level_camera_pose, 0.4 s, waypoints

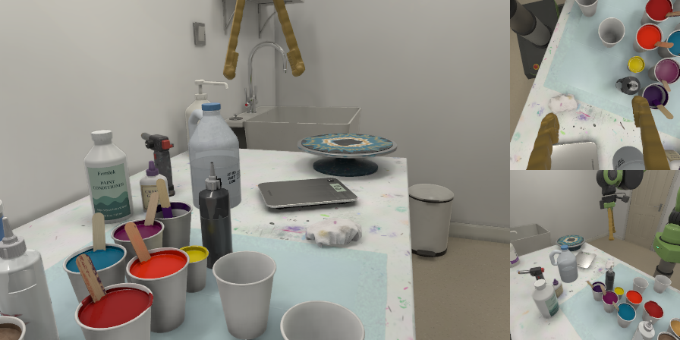R 14 19 614, 4 98 -17, -97 0 -23, 96. Camera 340, -1 29 96, 100 3 0
R504505404504598483403500477096

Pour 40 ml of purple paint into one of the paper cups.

R481514412508595470403500475096
